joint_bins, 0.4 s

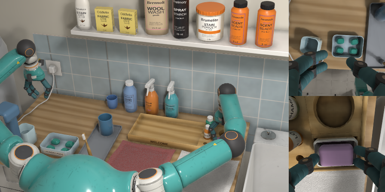R joints 103 71 -69 66 -85 96 -71, 604 -388 62, -1 0 -100, -1 -100 0, 57, tips 0 -39 146, 12 36 147, -12 36 147. L joints 122 96 -58 101 -70 114 -50, 436 363 274, 15 0 -99, 0 -100 0, 31, tips 0 25 145, 12 -23 146, -12 -24 147. Torso joints 408. Base. Camera -925 -591 1258, 79 29 -54, 31 -95 -5

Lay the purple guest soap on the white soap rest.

136 130 131 133 129 138 133 155 128 120 128 128 137 128 128 137 128 128 128 128 128 128 128 128 64 128 128 128 128 128 128 128 128 128 128 128 128 128
